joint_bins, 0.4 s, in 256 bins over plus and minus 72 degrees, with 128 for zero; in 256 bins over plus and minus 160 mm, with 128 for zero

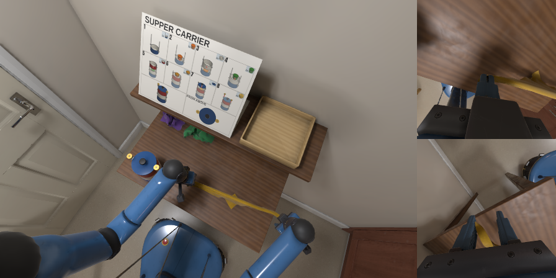R joints 19 3 98 3 -93 -86, 465 -339 91, 14 0 -99, -91 38 -13, 39. L joints -14 -3 107 8 -97 35, 425 98 109, 8 -17 -98, 33 -92 19, 2. Torso joints 786. Base. Camera 293 -51 1037, 36 17 -92, 47 -88 2

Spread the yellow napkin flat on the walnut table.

127 128 128 128 128 152 110 128 128 128 128 128 128 0 128 128 128 128
